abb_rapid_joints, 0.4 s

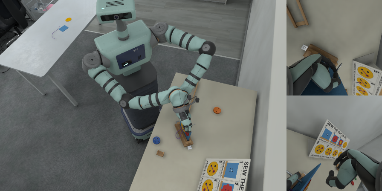R joints 71 -1 -36 67 37 -112 96, 604 66 221, 17 -3 -98, 97 -16 18, 10, tips 14 23 90, 14 55 92, 5 37 62. L joints 89 49 -109 104 34 -50 -64, 589 121 131, 95 -28 -9, 9 -1 100, 0, tips 15 -31 90, 17 -42 92, 5 -38 53. Torso joints 279. Base. Camera 878 -208 1149, -52 15 -84, 45 89 -12
T_ROB_R: MoveAbsJ [71.4,-1.3,-35.6,67.2,36.9,-112.0,95.9], vmax, fine, tool0;
T_ROB_R: g_MoveTo 10.3;
T_ROB_R: Set_thumb [14.1,23.2,90.5];
T_ROB_R: Set_index [14.5,55.1,92.1];
T_ROB_R: Set_middle [5.4,37.0,62.3];
T_ROB_L: MoveAbsJ [89.3,49.0,-108.9,103.6,33.5,-50.4,-63.8], vmax, fine, tool0;
T_ROB_L: g_MoveTo 0.0;
T_ROB_L: Set_thumb [14.5,-30.7,90.0];
T_ROB_L: Set_index [17.1,-42.2,91.9];
T_ROB_L: Set_middle [5.1,-38.0,53.1];
Set_torso [279.2];
Set_base [0.0,0.0,0.0];

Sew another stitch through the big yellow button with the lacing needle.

T_ROB_R: MoveAbsJ [71.4,-1.2,-35.6,67.3,36.9,-112.1,95.9], vmax, fine, tool0;
T_ROB_R: g_MoveTo 10.5;
T_ROB_R: Set_thumb [14.2,22.9,90.5];
T_ROB_R: Set_index [14.5,55.1,92.0];
T_ROB_R: Set_middle [5.4,37.1,62.5];
T_ROB_L: MoveAbsJ [90.1,51.6,-109.5,106.7,37.9,-59.1,-60.2], vmax, fine, tool0;
T_ROB_L: Set_thumb [14.9,-34.1,88.5];
T_ROB_L: Set_index [16.9,-38.1,89.3];
T_ROB_L: Set_middle [5.1,-36.9,54.2];
Set_base [0.0,0.1,0.0];
